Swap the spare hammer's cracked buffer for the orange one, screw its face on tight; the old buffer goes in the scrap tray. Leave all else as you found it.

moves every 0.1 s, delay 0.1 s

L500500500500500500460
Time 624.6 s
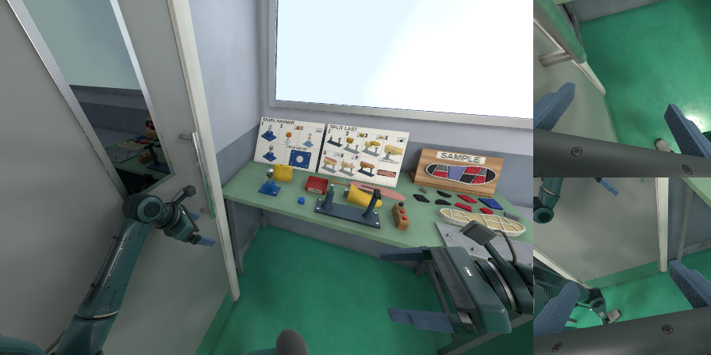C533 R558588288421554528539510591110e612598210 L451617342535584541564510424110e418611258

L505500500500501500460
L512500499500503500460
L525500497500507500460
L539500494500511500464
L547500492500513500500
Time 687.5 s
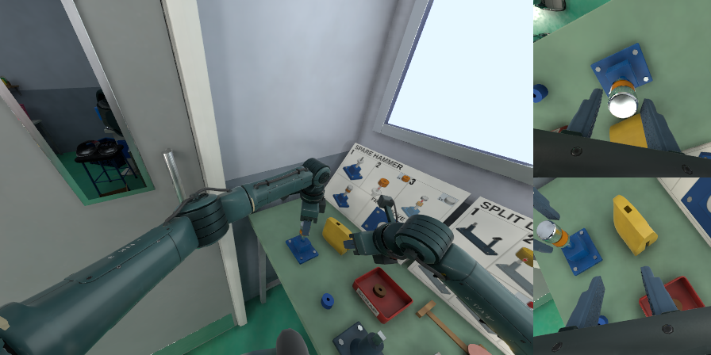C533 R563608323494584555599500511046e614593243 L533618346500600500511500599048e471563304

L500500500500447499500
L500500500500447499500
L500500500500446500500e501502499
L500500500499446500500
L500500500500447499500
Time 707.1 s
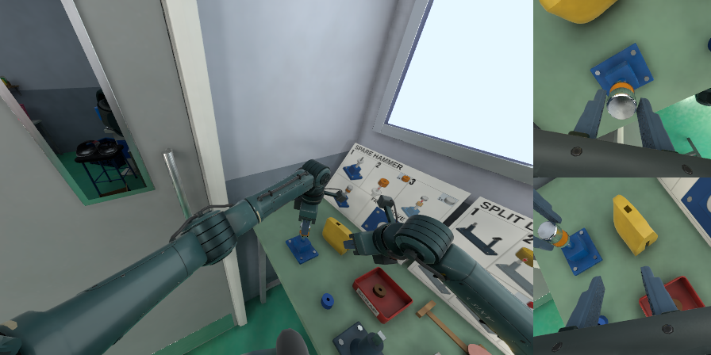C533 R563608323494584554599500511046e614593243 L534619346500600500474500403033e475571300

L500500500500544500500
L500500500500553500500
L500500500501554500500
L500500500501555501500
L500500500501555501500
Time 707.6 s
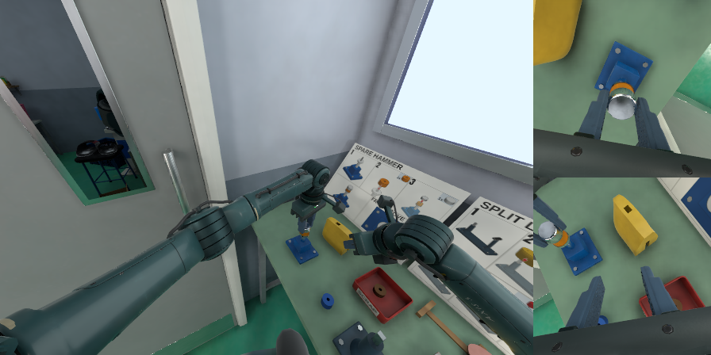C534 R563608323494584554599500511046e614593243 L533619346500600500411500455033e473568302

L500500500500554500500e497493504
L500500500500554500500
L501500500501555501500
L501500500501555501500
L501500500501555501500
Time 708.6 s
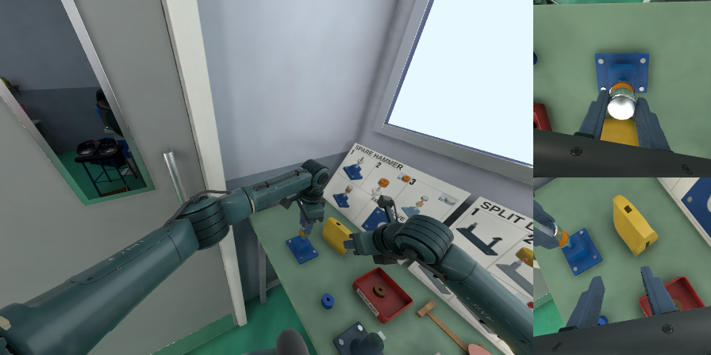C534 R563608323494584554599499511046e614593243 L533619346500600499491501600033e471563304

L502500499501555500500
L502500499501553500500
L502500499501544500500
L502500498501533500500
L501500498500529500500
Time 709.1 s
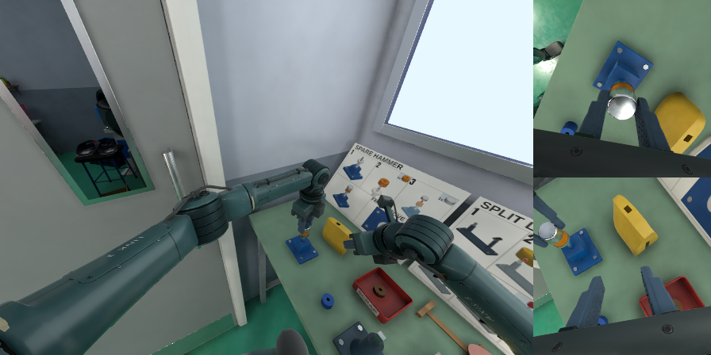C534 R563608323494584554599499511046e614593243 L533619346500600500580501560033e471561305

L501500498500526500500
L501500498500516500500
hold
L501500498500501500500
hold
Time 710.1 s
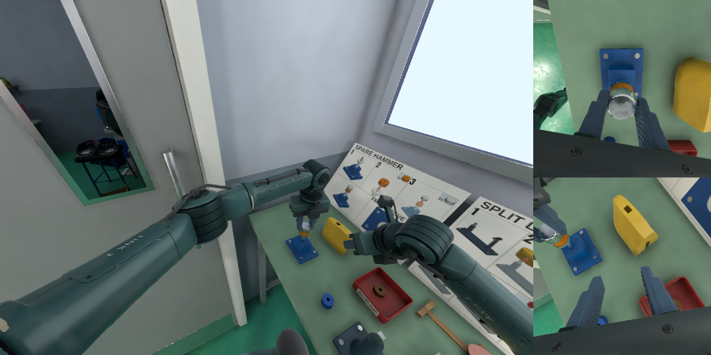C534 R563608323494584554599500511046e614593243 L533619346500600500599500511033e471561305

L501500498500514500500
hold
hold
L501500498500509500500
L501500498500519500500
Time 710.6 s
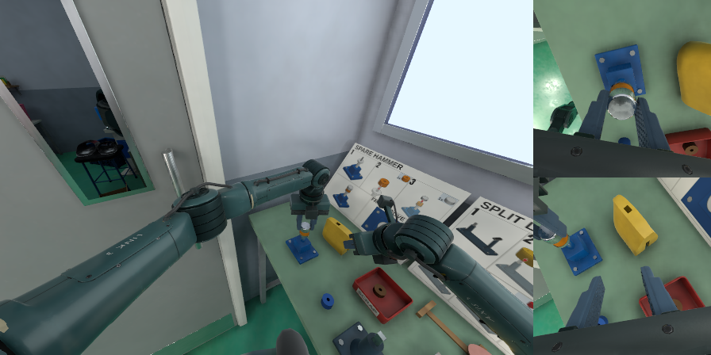C534 R563608323494584554599500511046e614593243 L533619346500600500600500494033e471560305

L501500498500523500500
L500500498500522500500
L500500498500513500500
hold
hold
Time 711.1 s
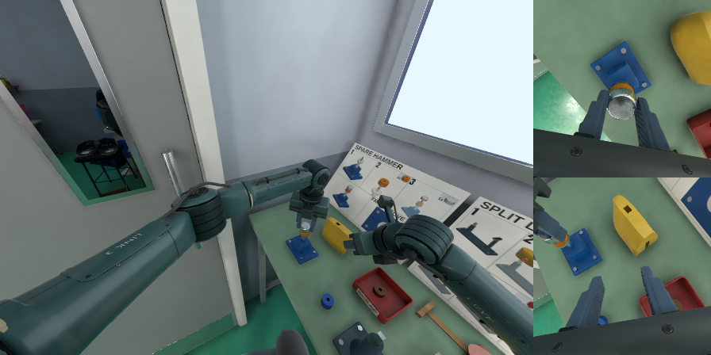C534 R563608323494584554599500511046e614593243 L533619346500600500594500465033e470560305

L500500498500510501500
L500500498500520501500
L500500498500523501500
L500500498500521501500
L500500498500513501500
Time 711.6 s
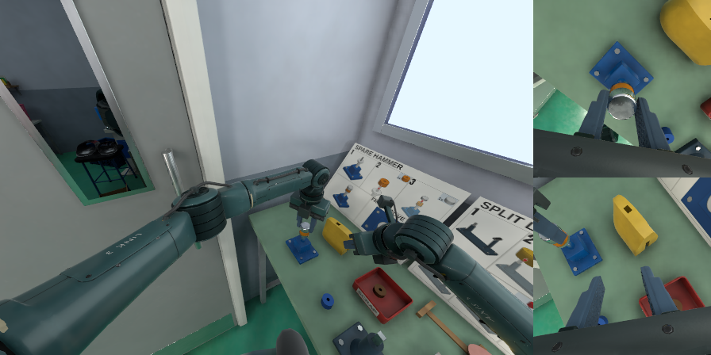C534 R563608323494584554599500511046e614593243 L533619346500600500579500438033e471560305

hold
hold
L500500498500500501515
L500500498500496501500
L500500498500478501500e500497500
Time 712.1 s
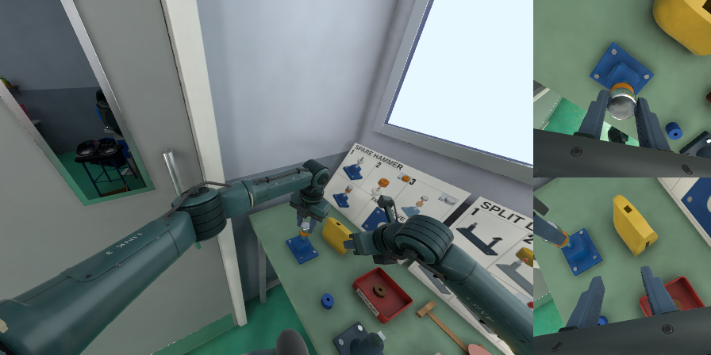C534 R563608323494584555599500511046e614593243 L534619346500600500577500437042e471560305

L500500500500460500500
L500500501500452500500
L500500500500451500500
L500500500500451500500
L499500500500450500500
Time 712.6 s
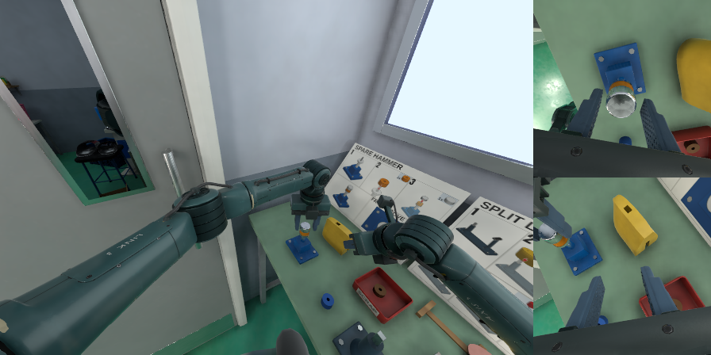C533 R563608323494584555599500511046e614593243 L534619346500600500599500516048e471561305

L499500500500450500500
L500500500500451499500e499501501
L500500500500451499500
L500500501500451500500
L500500500499451500500
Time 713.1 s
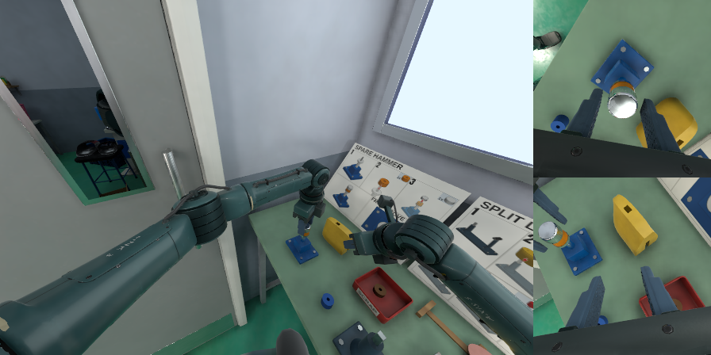C533 R563608323494584554599500511046e614593243 L533619346500600500554500584048e471562305

L501500499500450500500
L500500500500450500500
L500500500500454499475
L500500500500471499500
L500500500500491500500
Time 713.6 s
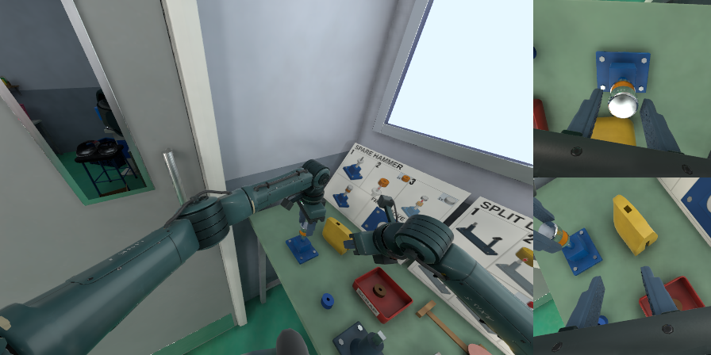C533 R563608323494584555599500511046e614593243 L534619346501600500468500595038e471565304

L500500500500508500500
L500500499500519500500
L500500499500523500500e499496502
L500500499500522501500
L500500499500514501500
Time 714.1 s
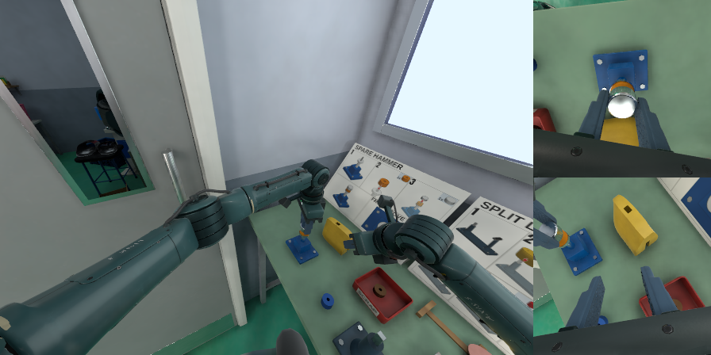C534 R563608323494584555599500511046e614593243 L533619346501600500492500600033e471564304

hold
L500500499500502500500
hold
hold
L500500499500509500500
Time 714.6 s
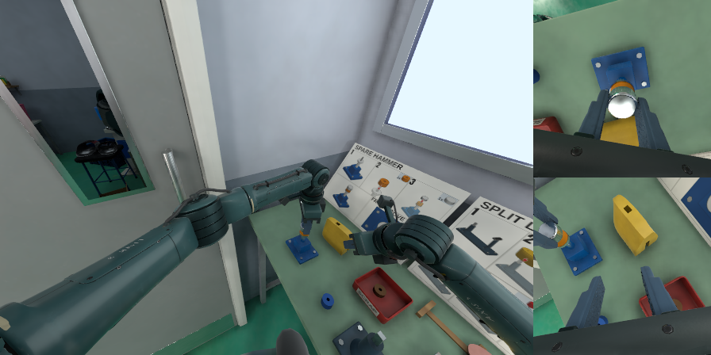C534 R563608323494584554599500511046e614593243 L533619346500600500501500600033e471563304

L500500499500519500500
L500500499500523501500
L500500499500522501500
L500500499500514500500
hold
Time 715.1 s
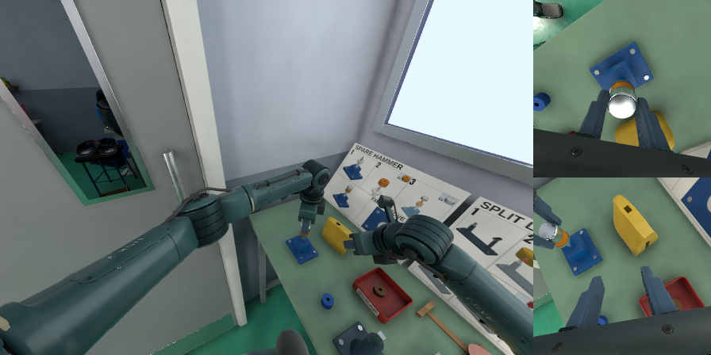C534 R563608323494584554599500511046e614593243 L533619346500600500533500594033e471563304

hold
L500500499500510500500
L500500499500520500500
L500500499500523500500
L500500499500522500500
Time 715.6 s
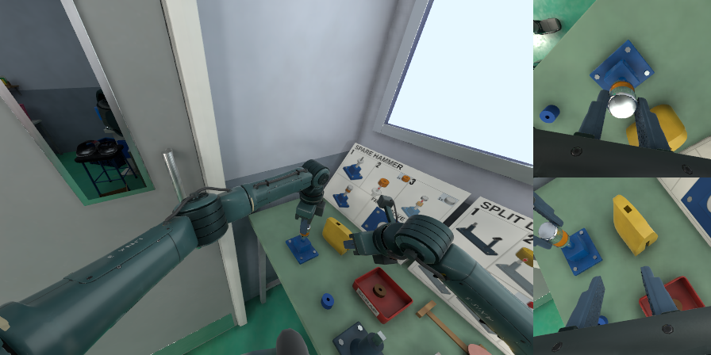C534 R563608323494584554599500511046e614593243 L533619346500600500555500584033e471562305

L500500499500514500500
hold
hold
L500500500500510501500
L500500499500520501500
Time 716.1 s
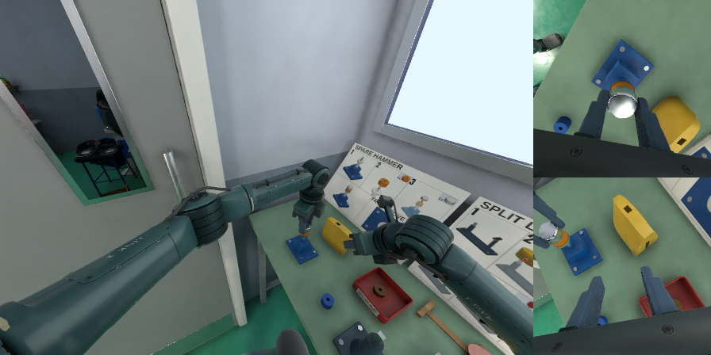C534 R563608323494584555599500511046e614593243 L533619346500600500569500572033e471562305

L500500500500523500500
L500500500500521500500e499495502
L500500500500513500500
hold
R500500500
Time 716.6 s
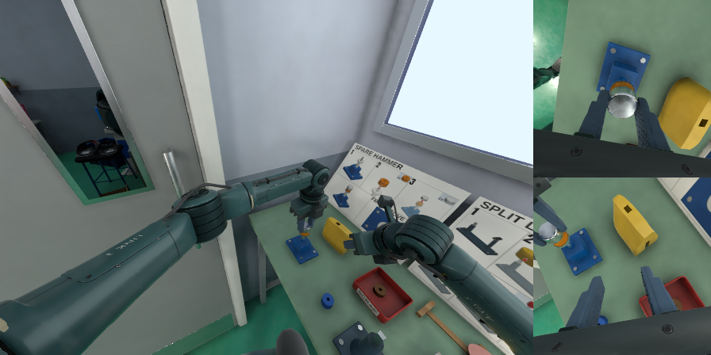C533 R563608323494584554599500511046e614593243 L533619346500600500587500550033e471561305

hold
L500500500500502500500
L500500500500510500500
L500500500500518500500
L500500500500522500500
L500500500501522501500
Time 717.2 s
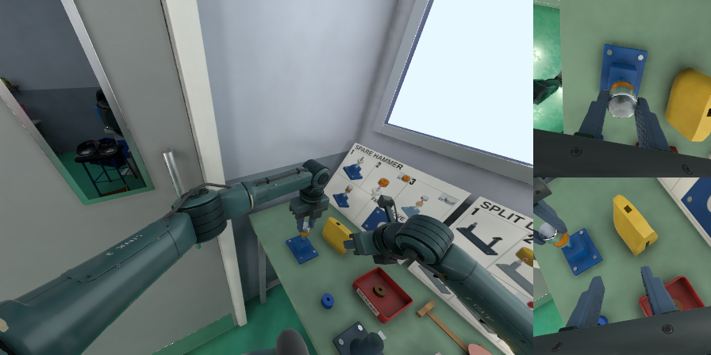C533 R563608323494584555599500511046e614593243 L533619346500600499596500528033e471561305

L500500500501514501500
hold
L501500500500500500500
hold
L501500500500501500500
L500500500500510500500
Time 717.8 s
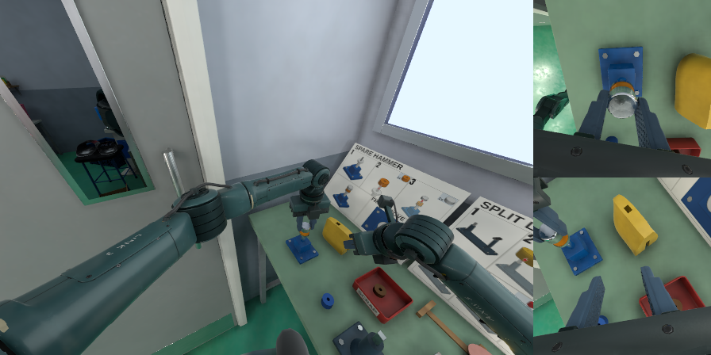C533 R563608323494584555599499511046e614593243 L533619346500600500599500516033e471560305

L500500500500519500500
L501500500500522500500
L501500500500521500500
L501500500500514500500
hold
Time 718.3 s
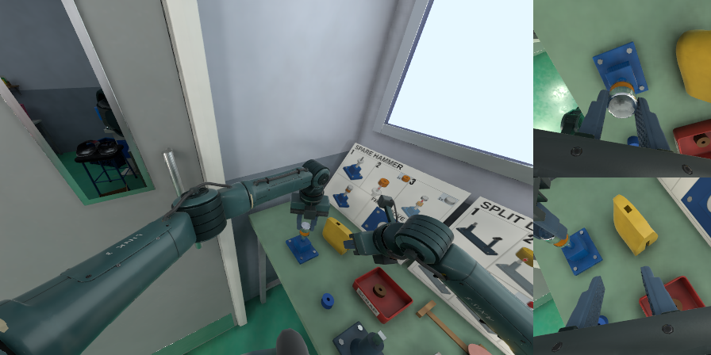C533 R563608323494584555599499511046e614593243 L533619346500600500598500482033e471560305

hold
L501500500500509501500
L501500500500519501500
L501500500500523500500
L501500500501522500500
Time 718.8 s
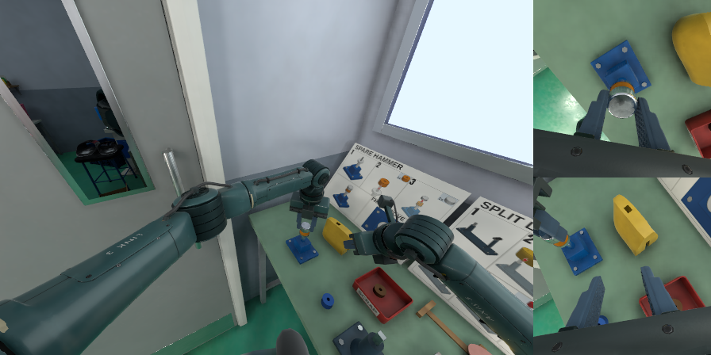C533 R563608323494584555599499511046e614593243 L533619346500600499594500465033e471560305

L501500500501514500500
hold
hold
L501500500500510500500
L501500500500516501500
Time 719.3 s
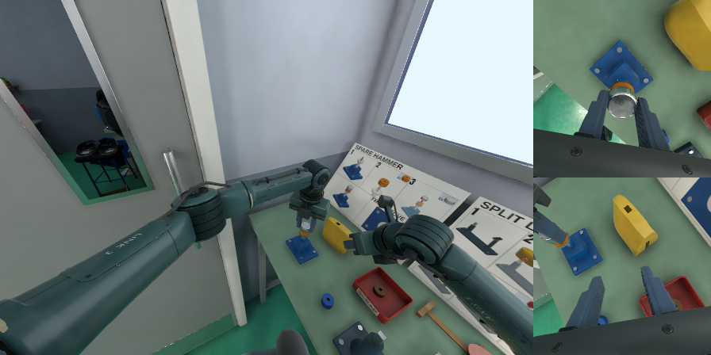C533 R563608323494584555599499511046e614593243 L533619346500600500586500450033e470560306

L501500500500512500500
L501500499500506500500
hold
hold
L501500499500510500500
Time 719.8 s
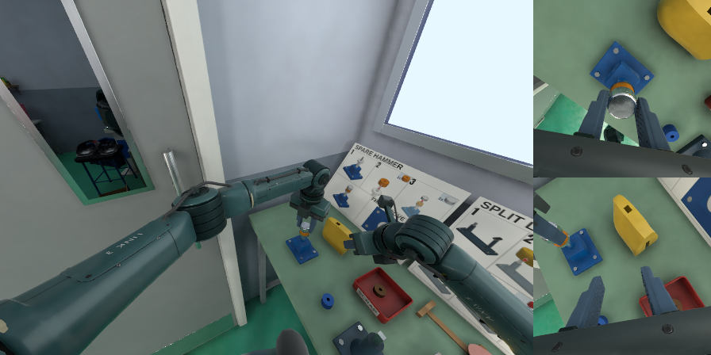C534 R563608323494584554599500511046e614593243 L533619346500600500579500439033e471560305

L501500499500516500500
L501500499500512500500e499496501
L501500499500506500500
hold
hold
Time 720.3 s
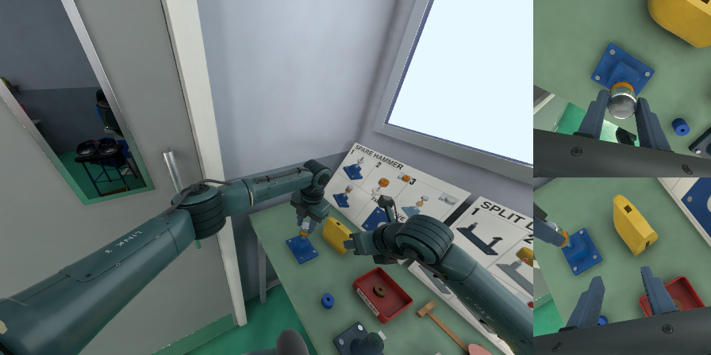C534 R563608323494584554599499511046e614593243 L533619346500600500569500428034e471559306

L501500499500501500523
L501500499500500500500
hold
L499499501
L499495501
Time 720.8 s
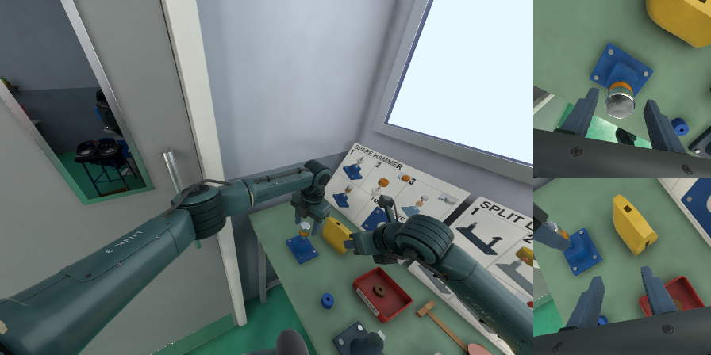C533 R563608323494584555599500511046e614593243 L534619346500600500569500428057e471559306

L499489500
L498480501502500498500
L495472503504500495500
L486469508507499492500
L477471511510498489500
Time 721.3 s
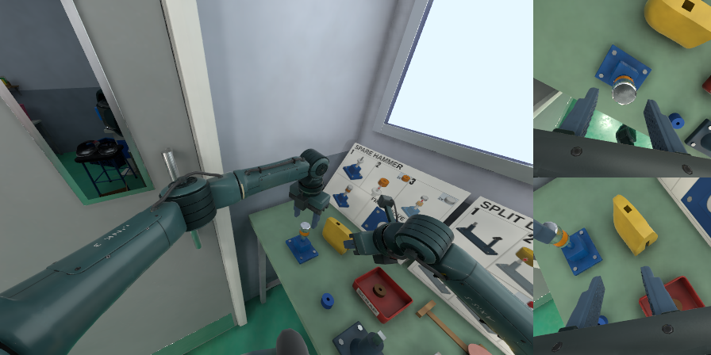C533 R563608323494584555599500511046e614593243 L531607347506600507570500428057e461555309

L469475514513496488500
L464479516515494489500
L462480517516491491500
L463480517516489492500
L471483513513491494500
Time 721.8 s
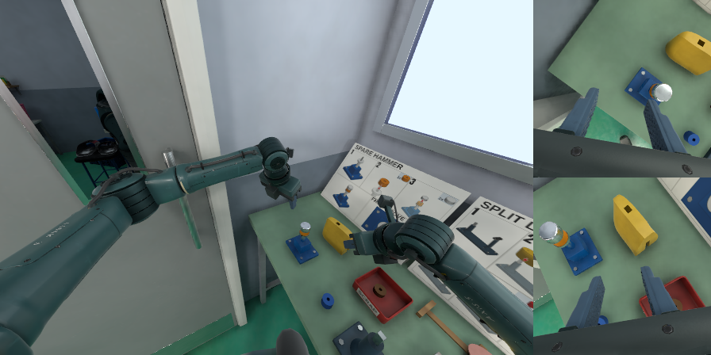C534 R563608323494584555599500511046e614593243 L514596355521592533578505437057e436555310

L481488508509494497500
L492494504504497499500
L498498502501499500500
hold
hold
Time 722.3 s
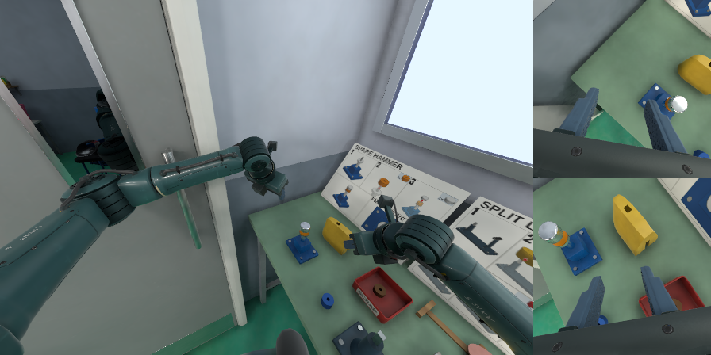C533 R563608323494584554599500511046e614593243 L507592358522587545583508444057e425555308

hold
hold
hold
hold
hold
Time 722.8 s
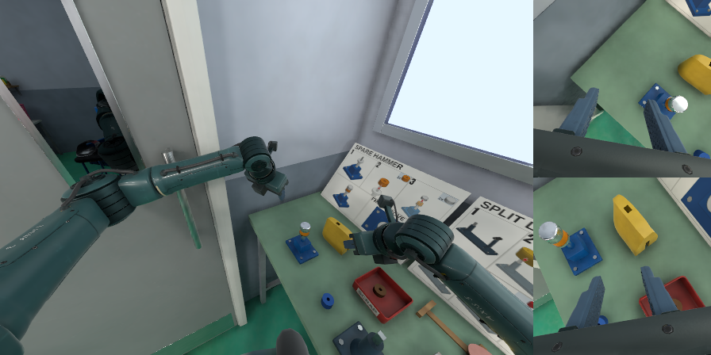C533 R563608323494584555599500511046e614593243 L507592358522587545583508444057e425554308

hold
hold
hold
hold
hold
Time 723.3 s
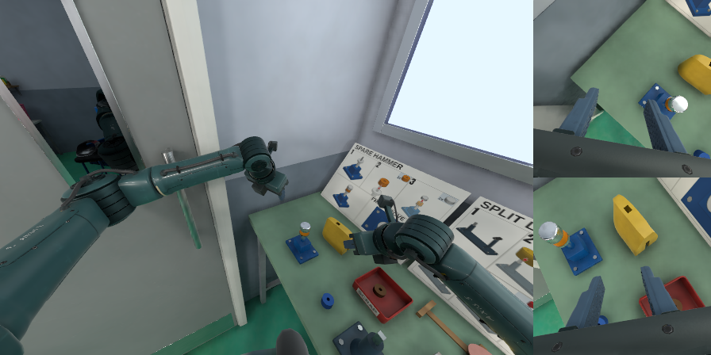C533 R563608323494584555599500511046e614593243 L507592358522587545583508444057e425554308

done
